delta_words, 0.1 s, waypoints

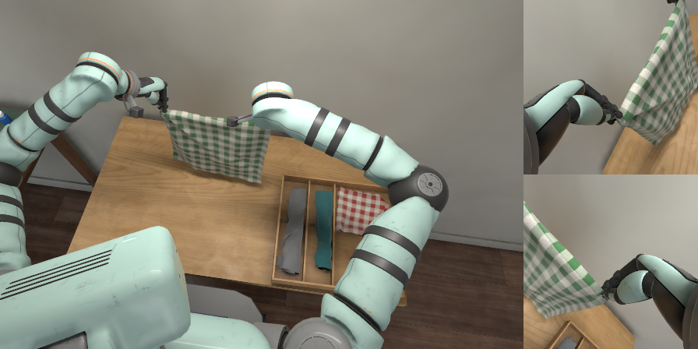R 30 657 491, 1 100 0, 5 0 100, 0, tips 9 39 103, 18 37 104, 3 43 107. L -220 657 525, 5 100 -2, -54 1 -84, 0, tips 10 -46 102, 18 -41 105, 1 -43 106. Base. Camera 985, 3 88 47, 100 -3 0

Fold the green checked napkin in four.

R right 2 away 6 tipleft 1t508527485i497482490m502485492 L left 1 down 1 away 8 tipaway 0t507479487i497518490m503511494 B500501500
